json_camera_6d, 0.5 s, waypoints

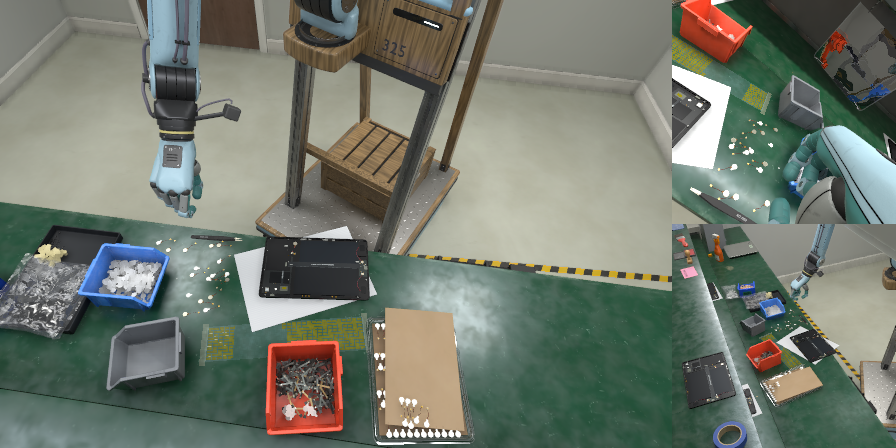R -282 -37 807, -3 59 80, -7 80 -59, 9, tips 17 30 106, 18 64 108, 6 43 74, -10 40 66, -21 39 60. Camera 765, 4 -59 -80
{"arm": {"position": [-0.282, -0.037, 0.807], "rotation": [0.997, 0.075, -0.016, -0.070, 0.801, -0.594], "gripper": 0.009, "thumb": [0.017, 0.030, 0.106], "index": [0.018, 0.064, 0.108], "middle": [0.006, 0.043, 0.074], "ring": [-0.010, 0.040, 0.066], "little": [-0.021, 0.039, 0.060]}}

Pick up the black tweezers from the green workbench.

{"arm": {"position": [-0.287, 0.034, 0.917], "rotation": [0.997, 0.073, -0.005, -0.062, 0.803, -0.593], "gripper": 0.009, "thumb": [0.018, 0.029, 0.106], "index": [0.018, 0.065, 0.108], "middle": [0.006, 0.043, 0.074], "ring": [-0.010, 0.040, 0.065], "little": [-0.021, 0.039, 0.060]}}
